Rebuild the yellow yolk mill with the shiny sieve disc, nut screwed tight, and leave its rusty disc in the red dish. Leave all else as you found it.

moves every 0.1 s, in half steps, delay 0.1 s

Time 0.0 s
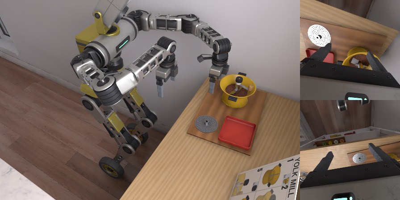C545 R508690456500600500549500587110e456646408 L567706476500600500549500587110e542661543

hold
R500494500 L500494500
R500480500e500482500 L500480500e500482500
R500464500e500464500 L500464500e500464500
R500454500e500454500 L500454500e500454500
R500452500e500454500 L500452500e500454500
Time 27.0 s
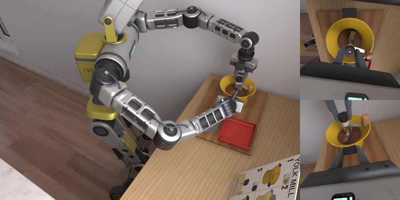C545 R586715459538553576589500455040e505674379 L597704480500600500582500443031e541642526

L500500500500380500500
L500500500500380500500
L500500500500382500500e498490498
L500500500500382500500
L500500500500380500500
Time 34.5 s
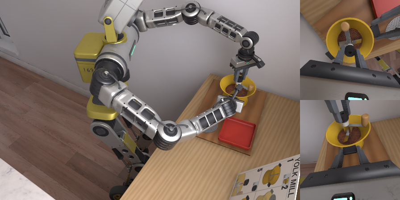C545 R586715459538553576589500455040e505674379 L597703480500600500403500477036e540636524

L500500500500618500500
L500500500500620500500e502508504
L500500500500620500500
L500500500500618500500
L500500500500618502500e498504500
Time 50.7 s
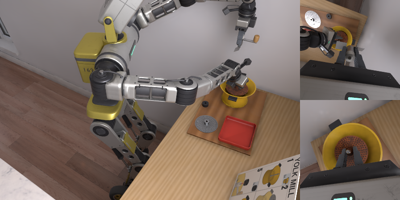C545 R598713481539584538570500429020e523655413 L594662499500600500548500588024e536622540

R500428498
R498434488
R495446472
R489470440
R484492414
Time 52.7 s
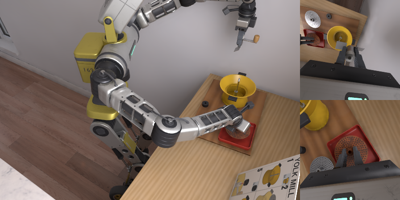C545 R587728425539584538570500429020e504662373 L594662499500600500548500588024e536621540

R500524500
R500514500
hold
hold
R500500500500500500516
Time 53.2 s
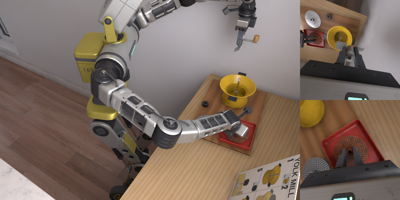C545 R587733425539584538570500429020e504664374 L594662499500600500548500588024e536621540

hold
hold
hold
R500498500
R500482500
R496464502
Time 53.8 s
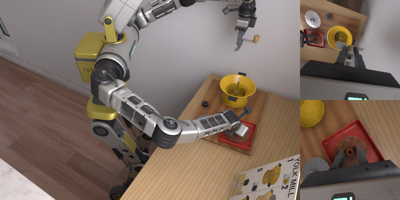C545 R587732425539584538570500429036e504664374 L594662499500600500548500588024e536621540

R486444506
R470436513
R443456529
R419484540e475472471
R409498544
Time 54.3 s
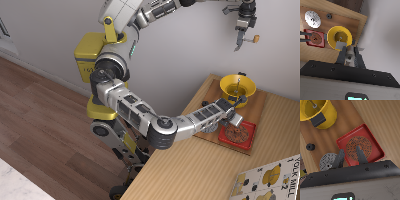C545 R578720430539584538570500429036e501656368 L594662499500600500548500588024e536622540

R409500544
R417502540
R431504533
R456516521
R478526510
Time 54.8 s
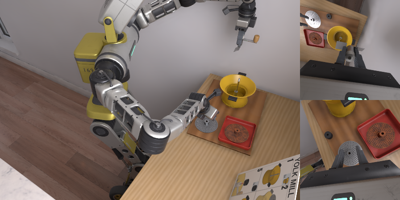C545 R555721440539584538570500429036e494654363 L594662499500600500548500588024e536622539

R492520504
hold
hold
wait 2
R502512500
R504524500
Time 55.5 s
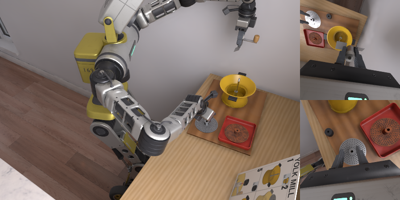C545 R554723441539584538570500429036e494656363 L594662499500600500548500588024e536622539

R504534500e506512506
R502536500e506510506
R500532500
R500526500
R500516500
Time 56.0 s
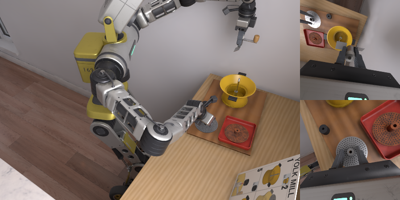C545 R555732441539584538570500429036e496659365 L594662499500600500548500588024e536621540

hold
hold
R500498500500500500464
hold
hold
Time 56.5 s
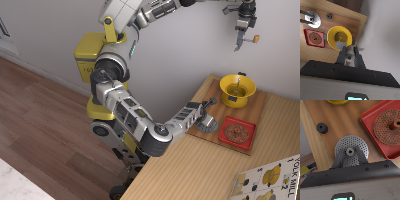C545 R555734441539584538570500429028e496660365 L594662499500600500548500588024e536621540

hold
hold
hold
R500482500
R500458500
R500430500
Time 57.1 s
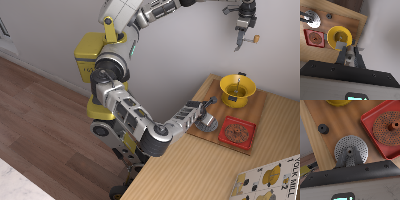C545 R555731441539584538570500429021e496660365 L594662499500600500548500588024e536621540

R500410500
R504400506e498448494
R512398512e506444504
R527404527
R543414539
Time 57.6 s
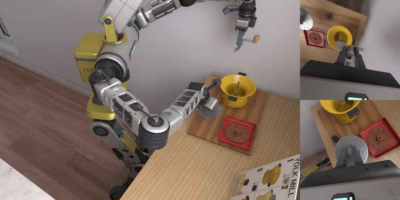C545 R557706443539584538570500429021e495648363 L594662499500600500548500588024e536621540

R557436553
R569456565
R574476572
R576488572
R578498572
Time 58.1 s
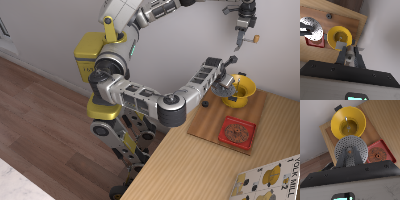C545 R574693459538584538570501429021e509641378 L594662499500600500548500588024e536621540

R578500574
R576500572
R571502566
R553512549
R535524531
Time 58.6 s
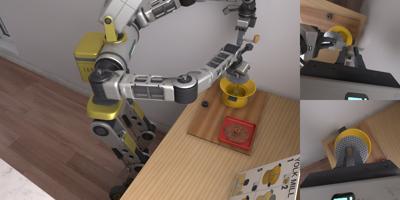C545 R594692478538584538570501429021e521644404 L594662499500600500548500588024e536621540

R520528512
R506526502
R500524500
R500520500
R500512500
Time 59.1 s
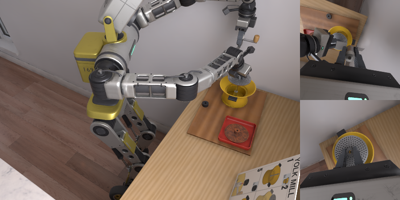C545 R598700481539584538570500429021e523649412 L594662499500600500548500588024e536621540

hold
hold
R500516500
R500536500
R500552500
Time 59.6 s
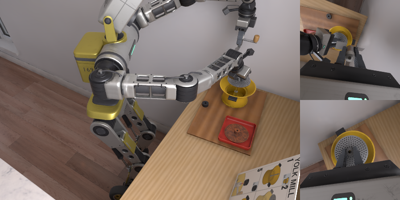C545 R598703481539584538570500429021e523650412 L594662499500600500548500588024e536621540

R500560500
R500560500
R500552500
R500538500
R500526500
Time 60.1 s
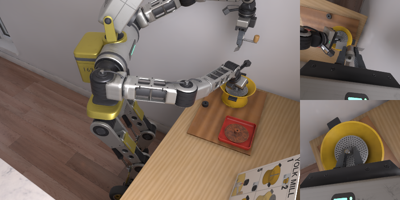C545 R598718481539584538570500429020e522659414 L594662499500600500548500588024e536621540

hold
R500504500
hold
hold
R500502500500500500515
hold
